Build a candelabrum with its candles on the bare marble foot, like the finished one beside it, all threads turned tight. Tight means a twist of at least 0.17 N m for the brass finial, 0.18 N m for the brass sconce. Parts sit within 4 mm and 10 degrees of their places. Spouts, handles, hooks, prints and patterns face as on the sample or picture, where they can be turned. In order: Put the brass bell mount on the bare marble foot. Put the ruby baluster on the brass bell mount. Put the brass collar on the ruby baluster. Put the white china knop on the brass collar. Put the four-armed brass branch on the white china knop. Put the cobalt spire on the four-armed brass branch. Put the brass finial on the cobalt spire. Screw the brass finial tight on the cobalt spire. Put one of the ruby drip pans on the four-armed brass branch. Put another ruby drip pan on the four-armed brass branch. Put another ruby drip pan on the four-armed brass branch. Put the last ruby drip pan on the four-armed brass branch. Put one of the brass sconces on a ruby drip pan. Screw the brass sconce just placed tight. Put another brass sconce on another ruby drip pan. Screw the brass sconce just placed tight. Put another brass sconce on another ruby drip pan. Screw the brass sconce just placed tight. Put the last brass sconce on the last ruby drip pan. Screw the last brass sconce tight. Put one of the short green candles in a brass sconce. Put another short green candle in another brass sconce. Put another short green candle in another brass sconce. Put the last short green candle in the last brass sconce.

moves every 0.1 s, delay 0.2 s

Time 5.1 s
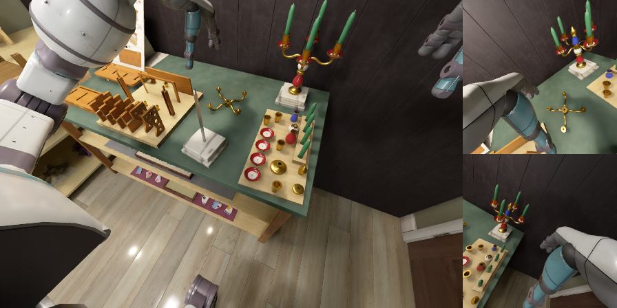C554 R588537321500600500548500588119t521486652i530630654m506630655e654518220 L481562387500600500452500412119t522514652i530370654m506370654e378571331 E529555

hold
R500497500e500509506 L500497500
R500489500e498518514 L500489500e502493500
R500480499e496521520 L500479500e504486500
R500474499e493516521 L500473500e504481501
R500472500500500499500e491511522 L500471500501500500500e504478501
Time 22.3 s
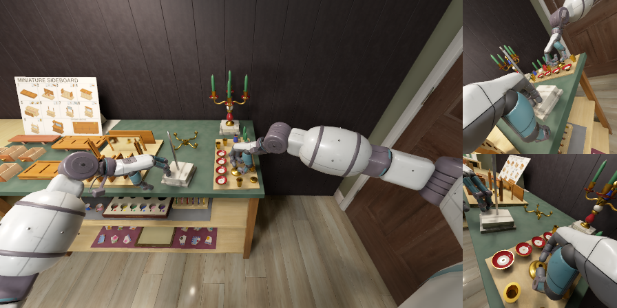C539 R507635386476596487444497583006t524538633i527574635m509555590e636579315 L429630367524594523430533436061t522483653i530401655m505401655e383622234 E476540

Rt500503499m500500496
Rm500500496 Lm500502500
Ri501496498m500500496
Lm501502500
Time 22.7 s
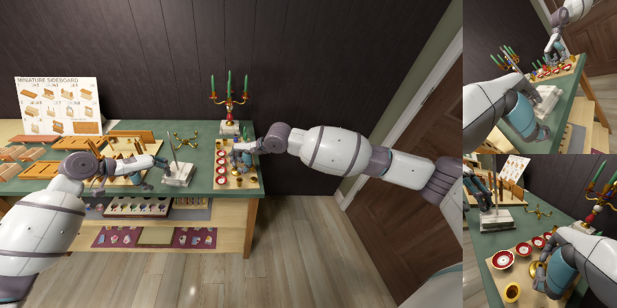C539 R507635386476596487444497583005t524539633i527574636m509555586e636579315 L429630367524594523430533437061t522483653i530401655m505401654e383622234 E476540

hold
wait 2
R499502500
hold
hold
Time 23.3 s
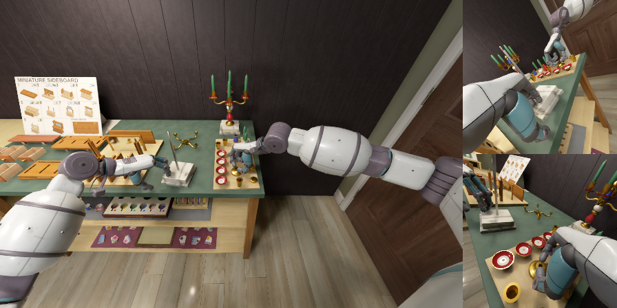C539 R507635386476596487444497583005t524539633i527574636m509555582e636579315 L429630367524594523430533436061t522483653i530401655m506401654e383622234 E476540

R500502501t500504499m500501498
Rt501505498i501495497
Rt501506498i501494497m500501498
R500500500t501507498i501493497m500500498
R500496500 Lm500502501
R499489500t500506498i501494497
R499480501t500504498i501496498
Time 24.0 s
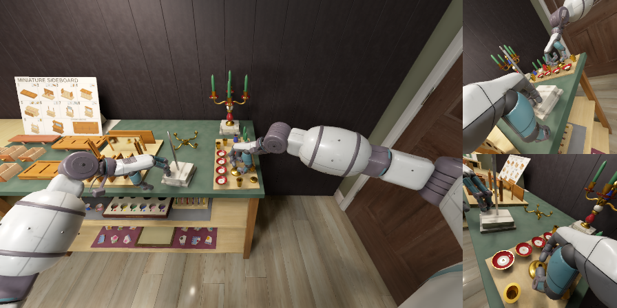C539 R507635385476596487444497583006t525539633i527574636m509556579e636579315 L429630367524594523430533436061t522483653i530401655m506401654e383622234 E476540

R495470500m500500501
R489460500
R479454499500499500500
R470456499499498500500t500505498i500495498 Lm499501500
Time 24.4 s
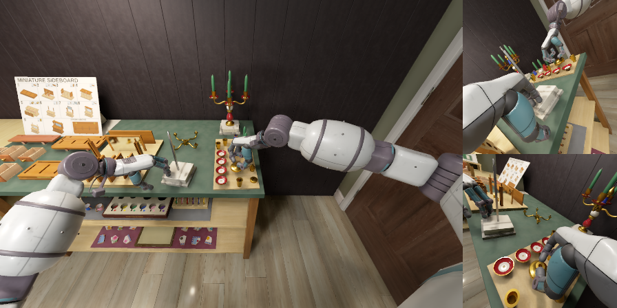C539 R506628385476596487444497583005t525539634i527574636m509555579e636577316 L429630367524594523430533436061t522483653i530401655m506401655e383622234 E476540

R463457499499496500500t500506497i500494497m500500499e471499525
R462456499500492500500i501493497e468496527
R464454499500489500500t501507497
R466454499500487500500 Lm500501500
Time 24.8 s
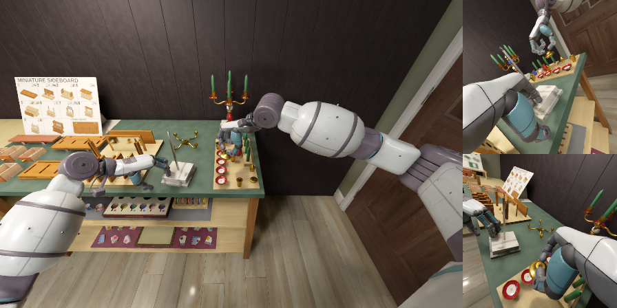C539 R493608385476596486441497580005t524539634i527574636m509556579e628577324 L429630367524594523430533436061t522483653i530401655m505401654e383622234 E476540

R467453499500486500500
R467452500500485500500i501493496
R466453499500486500500
R464454499500486500500e457484524
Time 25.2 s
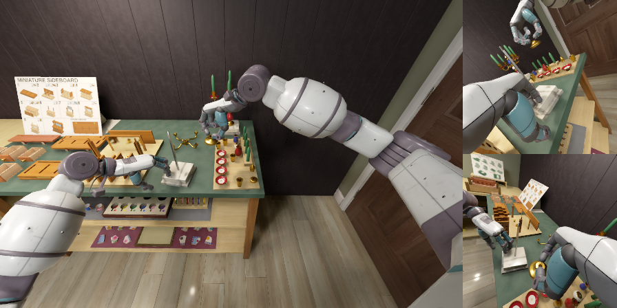C539 R480589384479596482427497568005t525539634i527574636m509555579e614574334 L429630367524594523430533437061t522483653i530401655m505401654e383622234 E476540

R460460499500487500500e454484523
R454468499500489500500e451486521 Lm500502501
R450483498500493500500e451492517
R450496498
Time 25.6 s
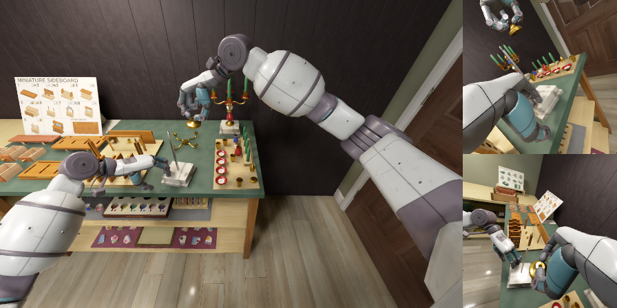C539 R465571383483596478415497553005t525539634i527574636m509555579e596568344 L429630367524594523430533436061t522483653i530401655m506401654e383622234 E476540

R459508498
R473514499500500501500
R486512500 Lm500502501
R496508501
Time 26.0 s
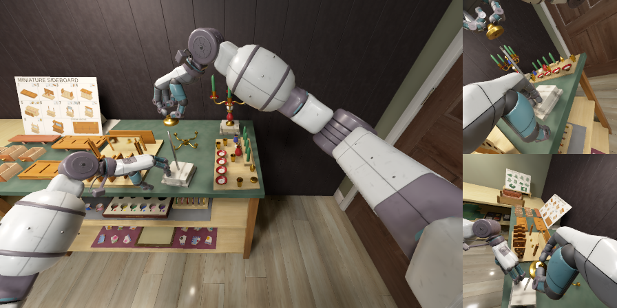C539 R447570382485596478413498549005t525539634i527574636m509555579e578567349 L429630367524594523430533437061t522483653i530401655m506401655e383622234 E476540

R499502501
hold
Lm500501500
hold
R500503500499500500500
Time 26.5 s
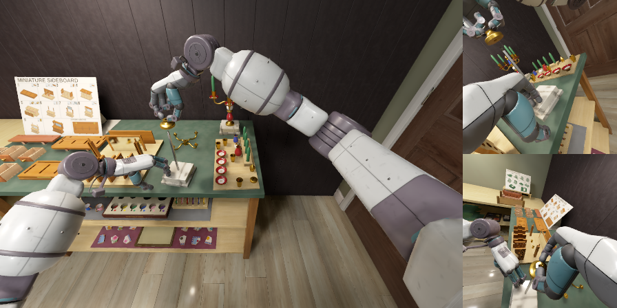C539 R445573382484596478413497549005t525539634i527574636m509555579e575569349 L429630367524594523430533437061t522483653i530401655m506402655e383622234 E476540

R499505500498500501500
R499507501497500501500
R499506501
R498506501498500501500
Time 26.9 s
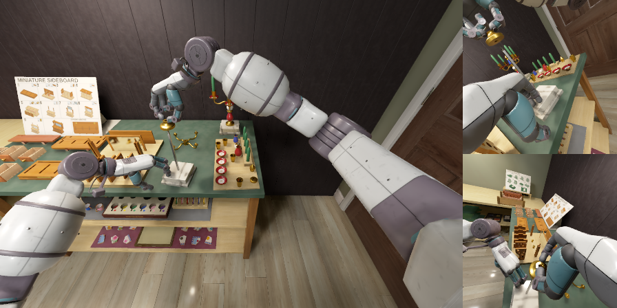C539 R444574382483596476413497549005t525539634i527574636m509555579e576569349 L429630367524594523430533436061t522483653i530401655m506401655e383622234 E476540

R498506500498500501500
R499506500497500501500
R499505500
R499505501
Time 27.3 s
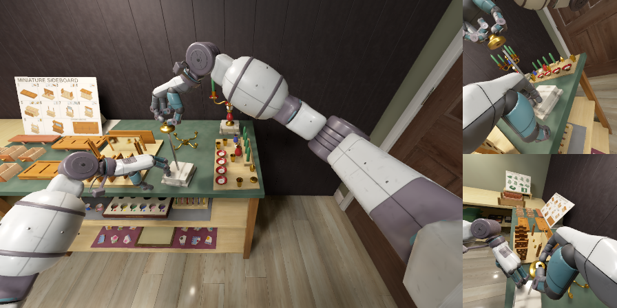C539 R444577382482595473413498549005t525539634i527574636m509555579e575571349 L429630367524594523430533436061t522483653i530401655m506401655e383622234 E476540

R499505501
R500505501
R500505500
R500505500
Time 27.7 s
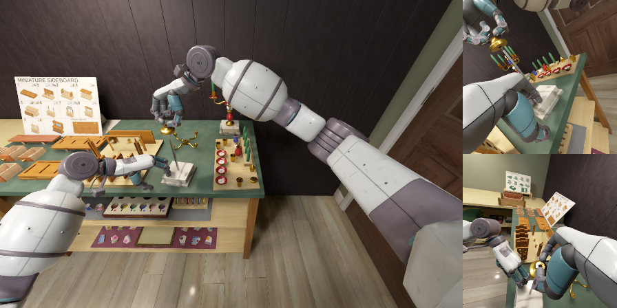C539 R444579382482594472413498549005t525539634i527574636m509555579e575573348 L429630367524594523430533436061t522483653i530401655m506401654e383622234 E476540

R500505500
R500505501
R500505501
R500506501
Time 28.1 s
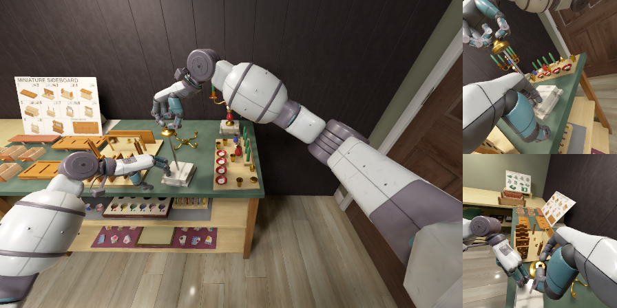C539 R444581381482594472413498549005t525539634i527574636m509555579e576574348 L429630367524594523430533436061t522483653i530401655m506401654e383622234 E476540

R500506501
R500506501
hold
R500502500
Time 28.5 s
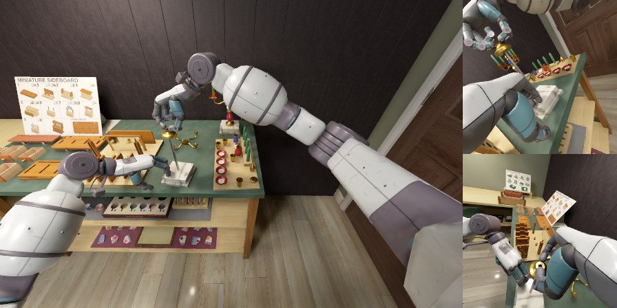C539 R444583382482594472413498549005t525539634i527574636m509555579e576575348 L429630367524594523430533436061t522483653i530401655m506401654e383622234 E476540

Lm501501500
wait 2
R499508501 Lm500502500
R500517501e504505498
R500527500e506510496
